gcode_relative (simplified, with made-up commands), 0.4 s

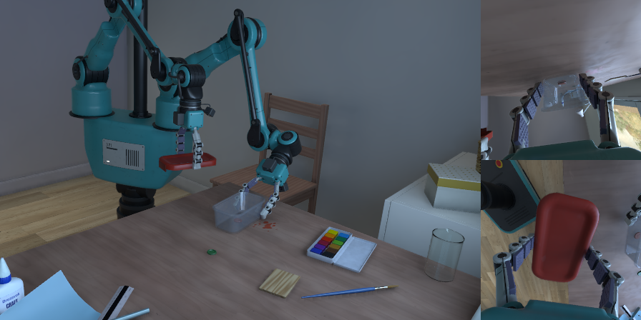R 332 359 107, 1 0 -100, 65 76 1, 95. L 402 583 22, 78 -23 -58, 28 96 0, 75. Camera 1529 848 543, -92 -25 -31, -28 96 7

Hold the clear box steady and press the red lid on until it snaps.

T1 G91 G1 X0.0 Y0.0 Z0.0 A0.0 B0.0 C0.0 S85.6
T2 G91 G1 X-4.0 Y-6.7 Z0.2 A-0.1 B0.1 C-3.0 S71.0
